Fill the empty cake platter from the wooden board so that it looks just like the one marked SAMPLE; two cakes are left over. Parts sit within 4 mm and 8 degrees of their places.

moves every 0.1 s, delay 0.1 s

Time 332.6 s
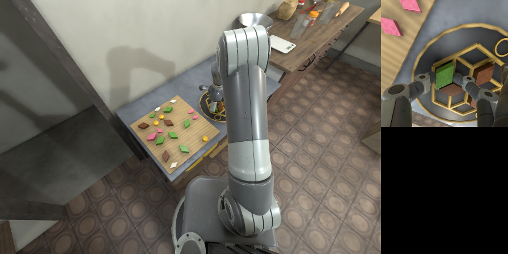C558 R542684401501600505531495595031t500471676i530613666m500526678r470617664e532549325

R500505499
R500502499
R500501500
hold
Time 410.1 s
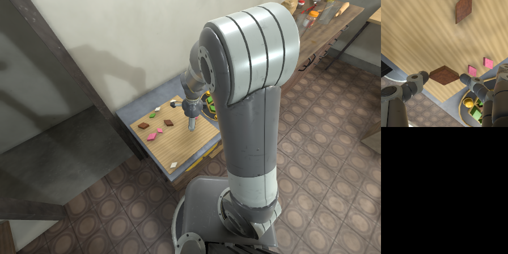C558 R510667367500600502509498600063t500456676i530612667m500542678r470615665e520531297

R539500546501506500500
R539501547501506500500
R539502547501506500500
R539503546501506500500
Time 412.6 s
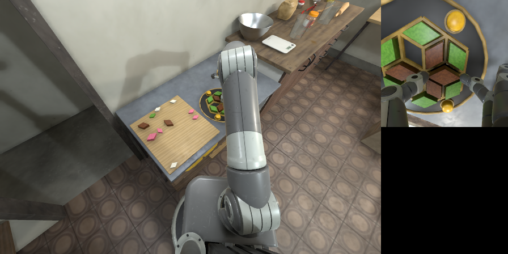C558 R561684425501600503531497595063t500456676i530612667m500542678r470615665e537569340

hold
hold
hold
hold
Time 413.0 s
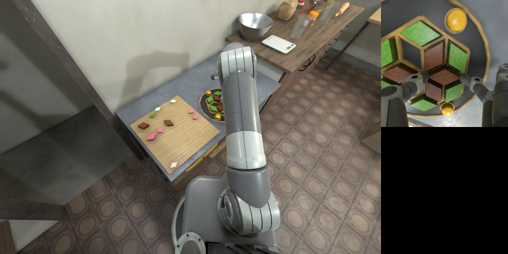C558 R561685425501600503532497595063t500456676i530612667m500542678r470615665e537569340

R500500500t500501500i500503498m500498500
R500501500t500501500i500501500m500499500
Rt500498500m500502500
R500498500
R500494500
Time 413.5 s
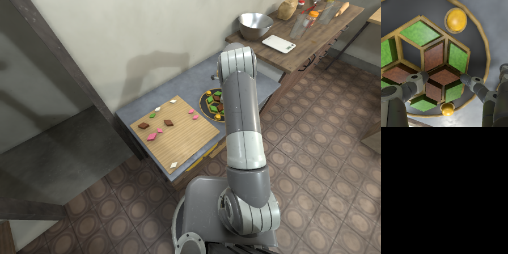C558 R561685425501600503532497595066t500454676i530612667m500544678r470615665e537569340

R499488499
R496481497i500504497r500504497
R490476495500499500500i500508494r500507495
R475476489500494500500i500509493r500508494e485481486
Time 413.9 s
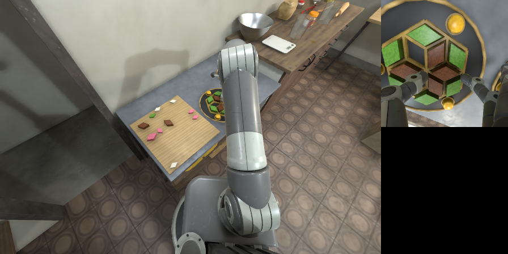C558 R559678424501600503531497595067t500454676i530616664m500544678r470618663e536564337

R459481481499488500500i500507494r500505495
R449487476499482500500i500505496r500503497
R445490475499478500500r500503497
R443493474499475500500
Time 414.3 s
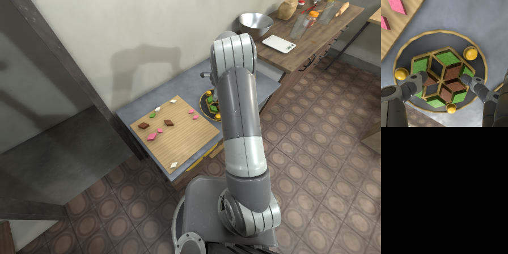C558 R537671415500600503506497600067t500454676i530623659m500544678r470623658e527553327

R442496474499473500500
R445498474500472500500i500501499
R447498475500472500500
R448499476499472500500
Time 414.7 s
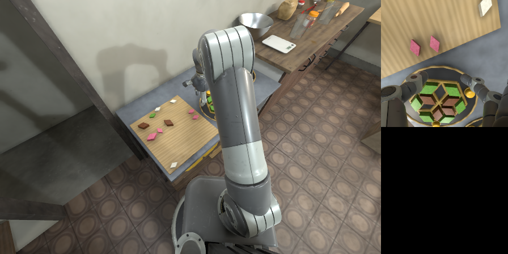C558 R512669404499600503463497593067t500454676i530624657m500544678r470624657e521547319

R448500477499471500500
R449501477499471500500
R450500477500472500500
R450501477500472501500
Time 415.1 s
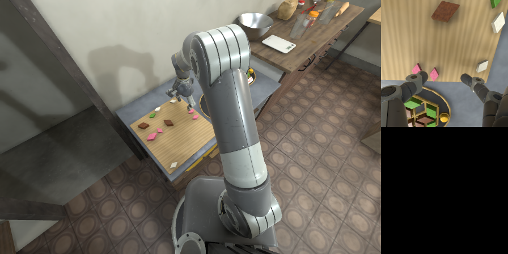C558 R489670394499600502426497568067t500454676i530625657m500544678r470624657e516545315

R449503476499472501500e485501494
R447504476499472500500
R445504475500472500500
R444504474500473500500
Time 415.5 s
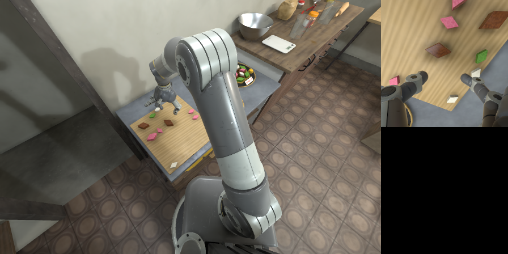C558 R466671383498600501404498529067t500454676i530625657m500544678r470624657e509546313

R445505474500475500500
R449506477500478501500
R456506480500482501500
R467506484500488501500
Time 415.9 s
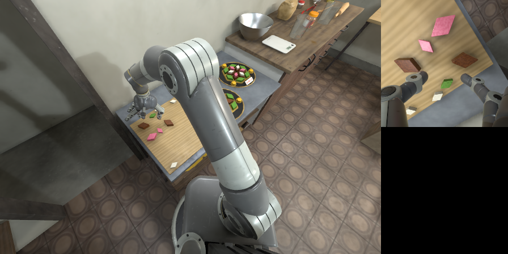C558 R443674373498600500400498495067t500454676i530625657m500544678r470624657e500551312

R475505488500492501500
R483504492500495500500
R489502495500497500500
hold
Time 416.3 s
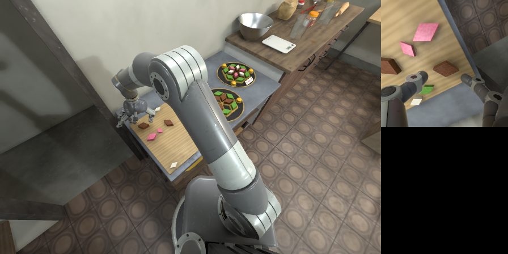C558 R434676369498600499401498486067t500454676i530625657m500544678r470624657e496553312

hold
R501500501
hold
R500501500t500496500m500504500
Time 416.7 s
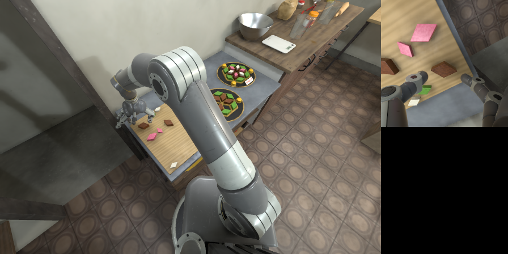C558 R434676369498600499401498486067t500454676i530625657m500544678r470624657e496553312

R500506500
R500512500
R500515500
R500514500
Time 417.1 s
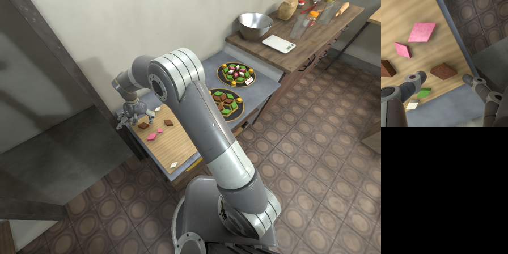C558 R434680369498600499401498486074t500451676i530625657m500548678r470624657e495556314

R501511499
R501507499
R500503500
hold
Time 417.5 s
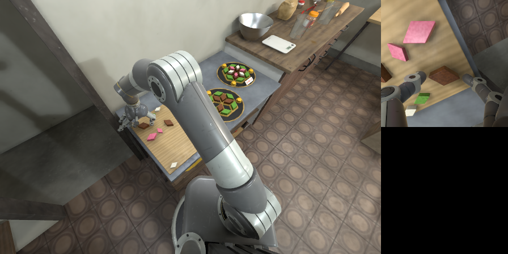C558 R434684369498600499401498486074t500451676i530625657m500548678r470624657e494557315

hold
Rt500504500m500496500
Rt500505500m500495500
Rt500505500m500495500
Rt500505500m500495500
Rt500505500m500495500
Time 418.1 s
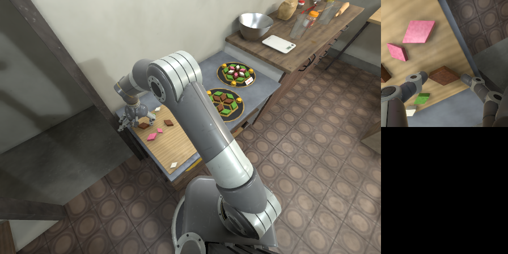C558 R434684369498600499401498486065t500455676i530625657m500543678r470624657e494557315

Rt500501500m500499500
Rt500502500i500497502m500496500r500497503
Ri500495504m500496499r500494505
R500499500t500503499i500493506m500495499r500493506
R500494500i500494505r500493505
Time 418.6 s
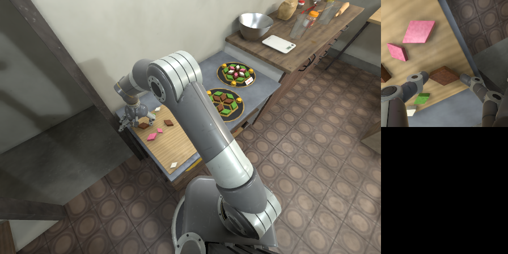C558 R434684369498600499401498486063t500456676i530620661m500542678r470620661e494557315

R501488500i500494505r500494504
R504480501
R511474504
R526476511
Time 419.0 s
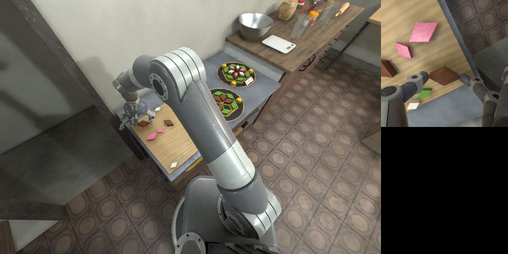C558 R436676370497600500401497486063t500456676i530615665m500542678r470614665e498553313

R543481517
R554487522500499500500e528484501
R558490524e528487502
R560493524e528490505
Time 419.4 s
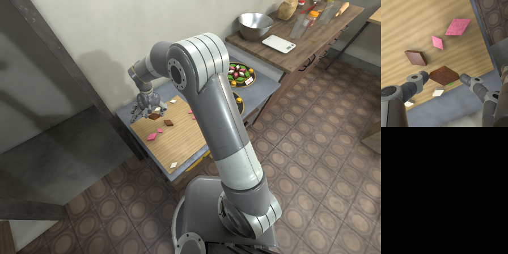C558 R458669379497600500401497485063t500456676i530614666m500542678r470614665e510545313

R561495525e528493506
R560498524499499500500
R560499524
R560499524500499499500
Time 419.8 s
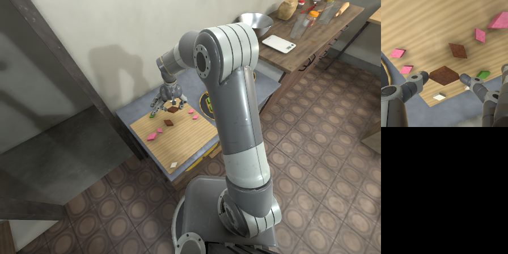C558 R485668389497600499401497483063t500456676i530614666m500542678r470614665e523543316

R560500524
R560502524
R561503525
R561504524500499500500
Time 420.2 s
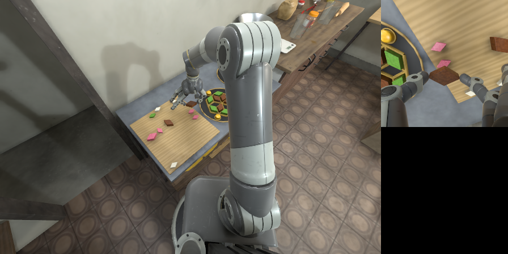C558 R513668400497600499402497483063t500456676i530614666m500542678r470614665e534544320

R559506524
R555508522
R548508519
R539509515501500499500e513511511
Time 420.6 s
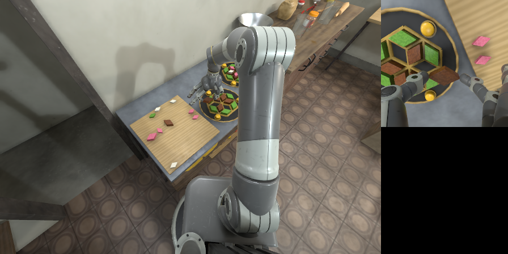C558 R537671409497600499402497482063t500456676i530614666m500542678r470614665e545550326

R529511512e508511510
R516513507e505509508
R506514502e502507506
R501510500e500504504
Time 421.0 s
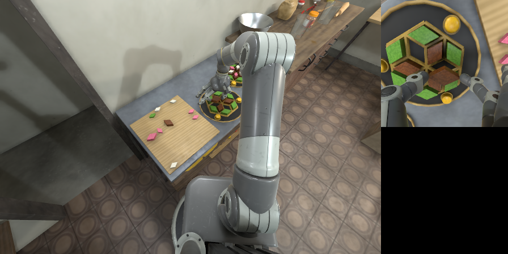C558 R546677412497600499402497481063t500456676i530614666m500542678r470614665e548554330

R500506500e500503502
Re500501501
hold
hold
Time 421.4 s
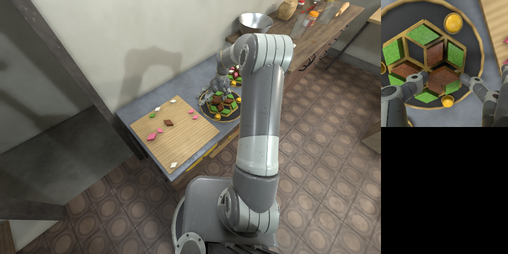C558 R546679412498600500402498482063t500456676i530614666m500542678r470614665e548555330

hold
R499505499
R499510499500499500500
R500512499
R500512500
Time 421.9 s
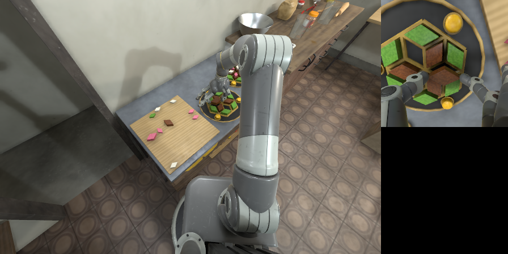C558 R545682412498600500402498481063t500456676i530614666m500542678r470614665e548556332

R500509500
R500505500
R500502500
hold
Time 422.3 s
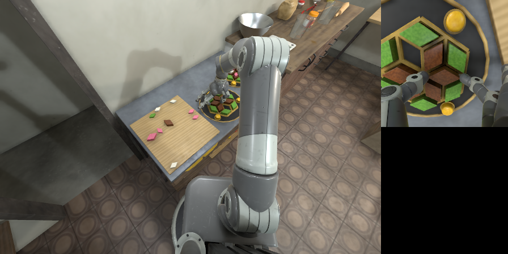C558 R545685412498600500402498481063t500456676i530614666m500542678r470614665e548558333

hold
R500501500t500501500m500498500
Rt500501500m500499500
Rt500498500m500502500
R500498499
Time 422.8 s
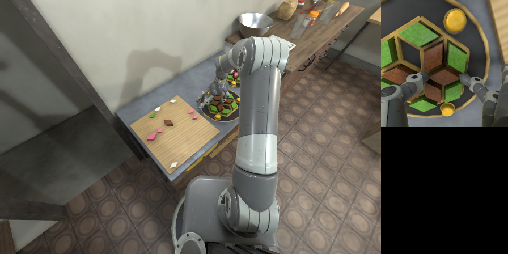C558 R545686412498600500402498481064t500455676i530614666m500542678r470614665e548558333

R500494499
R500488500
R498480499i500502498r500503498
R493475496500501501500i500506495r500507495
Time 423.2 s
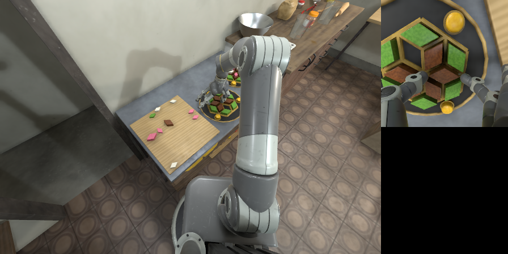C558 R545682412498600500402498481066t500454676i530614666m500544678r470614665e548555330

R478475488500504500500i500508494r500508494
R464478481499507500500i500507494r500507495
R453485475499510500500i500505496r500505496
R449491473499513500500
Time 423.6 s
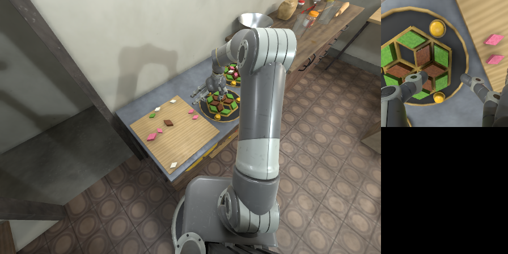C558 R534671406497600500401497489066t500454676i530622660m500544678r470623658e541547323

R446495472500515500500i500504496
R446497472500515500500i500502498r500503497e470489482
R447500471499515500500i500502498
R446502471499516500500
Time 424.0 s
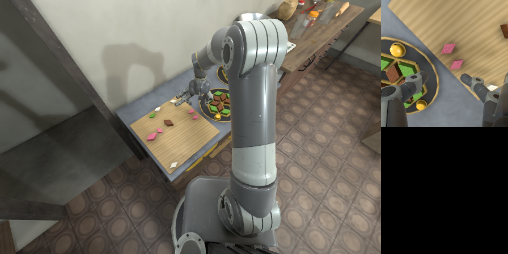C558 R509669394497600501401497512066t500454676i530622659m500544678r470622660e528541315

R446504472500515500500
R447506472500514500500
R453507475500512500500
R460508478500510501500
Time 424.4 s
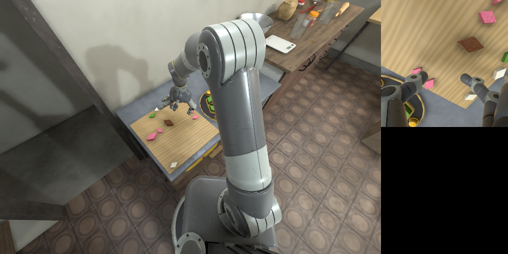C558 R486672382498600501406498534067t500454676i530623659m500544678r470622659e517540310

R469508483500507501500
R477507487499504501500
R484505492499502501500
R490503495500501500500
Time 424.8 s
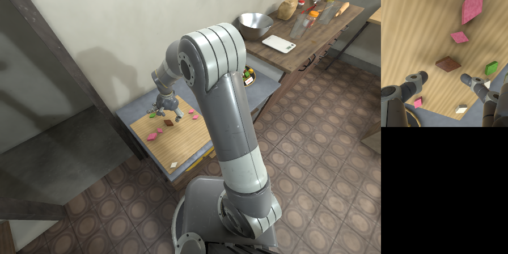C558 R473675375498600501410498543067t500454676i530623659m500544678r470622659e511542309

hold
hold
hold
R500500500
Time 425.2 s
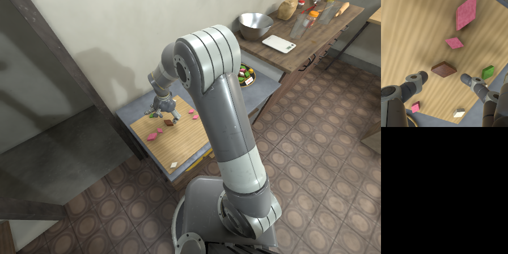C558 R471676374498600501410498544067t500454676i530623659m500544678r470622659e510542308

R499501500t500496500m500504500
R500507500
R500512500
R500515500m500502500
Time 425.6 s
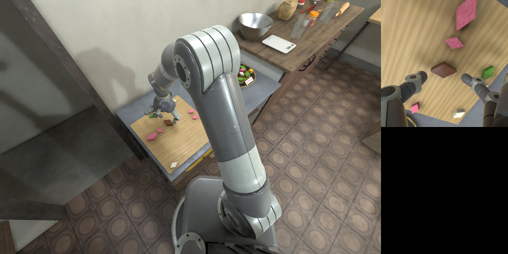C558 R471678374498600501410498544072t500451676i530623659m500547678r470622659e509543310

R500514500
R500510500
R501507499
hold
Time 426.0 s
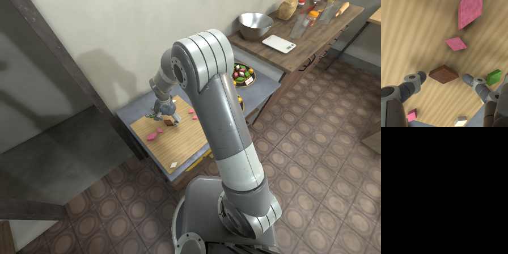C558 R471683374498600501410498544074t500450676i530623659m500548678r470622659e508546312

R500501500
hold
hold
Rt500504500i500502498m500496500r500503498
Rt500505500m500495500
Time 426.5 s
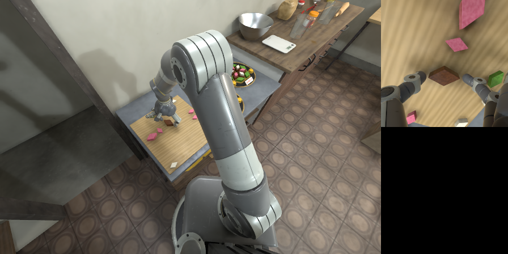C558 R471684374498600501410498544073t500451676i530623659m500547678r470623659e508546312

Rm500495500
Rt500505500m500495500
Rt500505500m500495500
Rt500500501m500499500
Rt500502500i500501499m500496500r500498502
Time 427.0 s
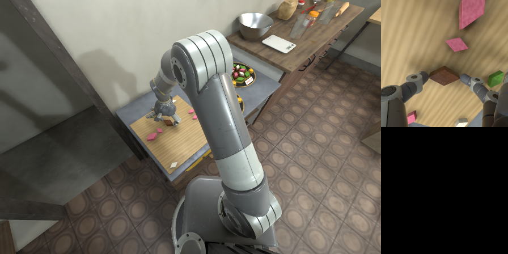C558 R471684374498600501410498544064t500455676i530622660m500542678r470624657e508546312

Ri500499501r500494505
R500499500i500498501r500493506
R500494500t500503499i500498501m500496499r500492506
R501488500i500499501r500494504
R503480501i500495504r500496503
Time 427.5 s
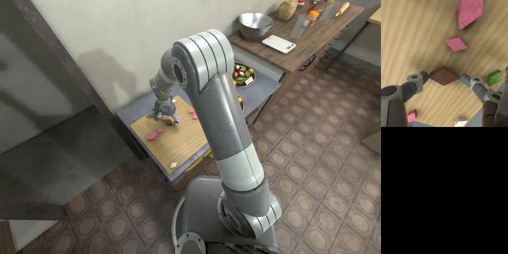C558 R471681374498600501410497544063t500456676i530619662m500542678r470615664e509544311

R509475503
R524476509500501500500i500498501r500499501
R540481514500503500500i500499501e518489495
R551486518500506500500i500498501
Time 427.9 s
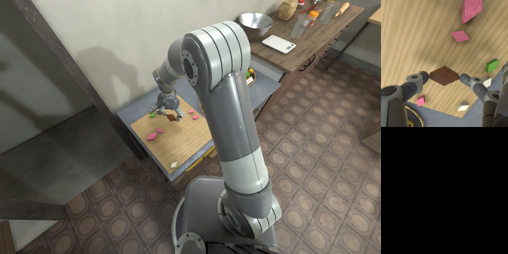C558 R481671378498600502411497546063t500456675i530616664m500542678r470614666e515539307

R556490520499507500500
R559494521499507500500i500499500
R559496521500508500500i500500499
R558497520500509500500
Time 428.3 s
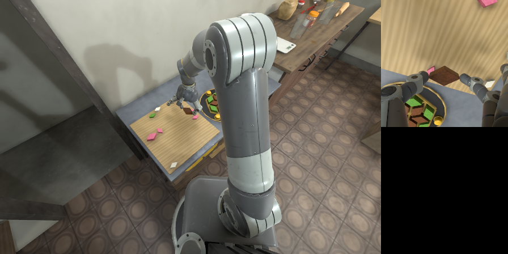C558 R507668386497600501417497556063t500456675i530613666m500542678r470614666e526538309

R558499521500509499500
R559501521500509499500
R559503521500509500500
R559504521500508500500
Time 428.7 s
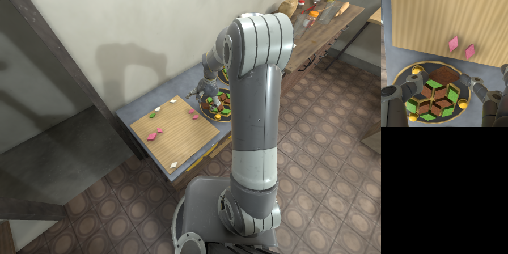C558 R533668395498600501425497567063t500456675i530613665m500542678r470614666e535540315

R558506520500507499500e517512516
R552507518501507499500e516513516
R546508517501506500500e517513516
R538511513501504500500
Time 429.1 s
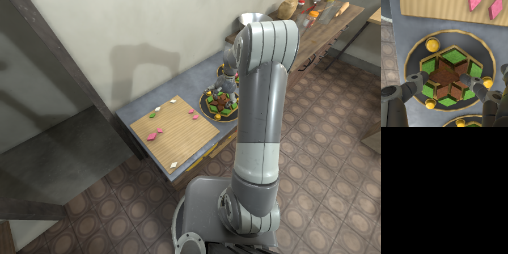C558 R557671403498600502433497574063t500456675i530613665m500542678r470614666e543546322

R528513509500502500500
R514514505500501499500
R505513502501501499500
R500510500
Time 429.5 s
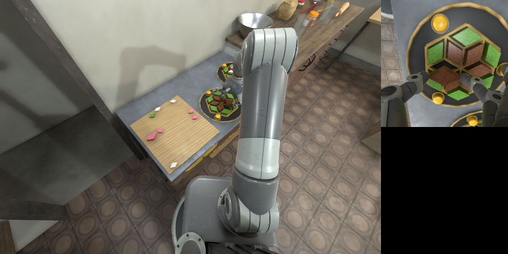C558 R565678406498600502435498576063t500456675i530613665m500542678r470614666e547551327

R499505500
hold
hold
R500500500
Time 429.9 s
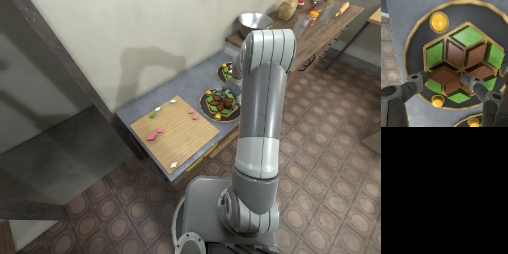C558 R565679406499600502435497576063t500456675i530613665m500542678r470614666e547551327

hold
R500501500
R500505499
R500510499
R500512500
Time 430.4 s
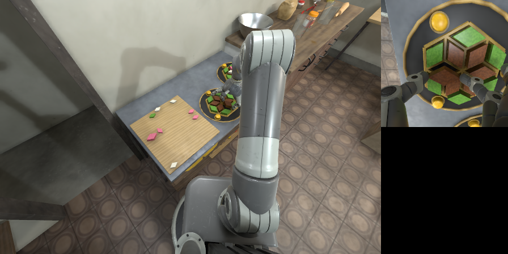C558 R565681406499600502435498576063t500456675i530613665m500542678r470614666e547552328

R500511500
R500508500
R500505500
R500502500
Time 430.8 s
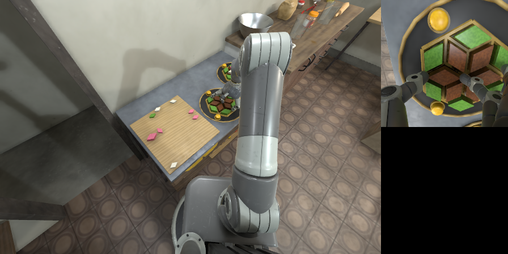C558 R565685406499600502435498576063t500456675i530613665m500542678r470614666e547554330

hold
hold
R500501500t500502500i500500501m500497500
Rt500501500i500500501m500499500
R500500500t500499500i500499500m500501500
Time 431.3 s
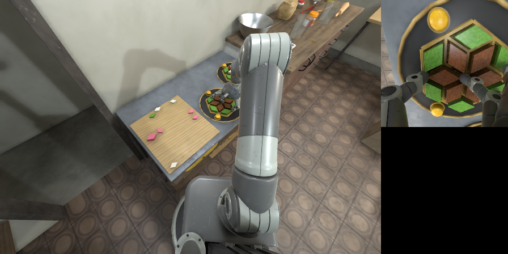C558 R565686406499600502435497576063t500456676i530613666m500542678r470614666e547554330

R500498500t500498500i500499500m500502500
R500495500m500501500
R500490500t500499500
R500487499i500504497r500503498
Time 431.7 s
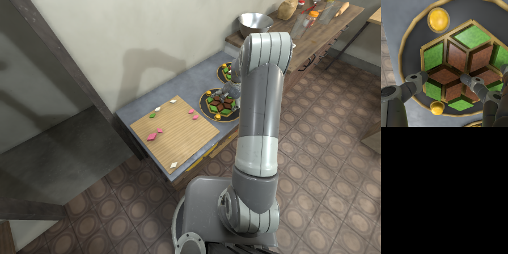C558 R565683406499600502435497576066t500454676i530612666m500543678r470614666e547553329

R500486500i500508495r500507495
R500487500i500509494m500501500r500508494
R500490500i500507495r500507494
R500495500i500504496
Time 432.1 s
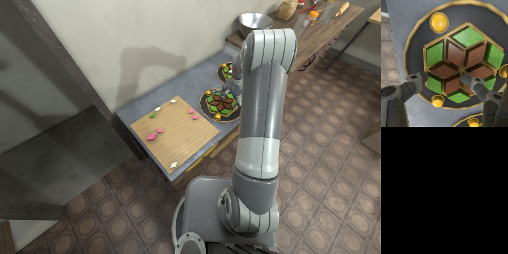C558 R565678406499600502435497576067t500454676i530621660m500544678r470621660e547550327

Ri500503497r500503497
hold
hold
R495498500t500508500m500492500
R489497501t500512500m500488500
